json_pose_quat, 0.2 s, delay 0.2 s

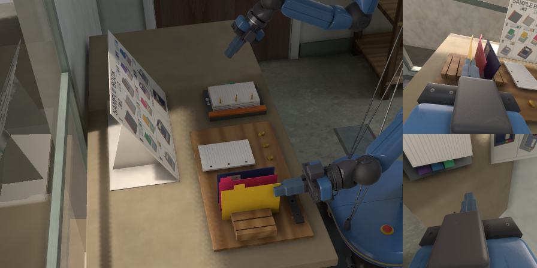R 603 -168 108, 64 6 -76, 77 0 64, 0. L 596 456 93, 99 0 -11, 0 -100 0, 0. Base. Camera 877 1413 1109, -8 -76 -64, -99 14 -5
{"right": {"position": [0.603, -0.168, 0.108], "rotation": [0.223, 0.658, 0.670, 0.261], "gripper": 0.000}, "left": {"position": [0.596, 0.456, 0.093], "rotation": [0.002, -0.743, -0.001, -0.669], "gripper": 0.000}, "base": [0.000, 0.000, 0.000]}

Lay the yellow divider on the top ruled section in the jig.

{"right": {"position": [0.604, -0.168, 0.108]}, "left": {"position": [0.595, 0.456, 0.145]}}
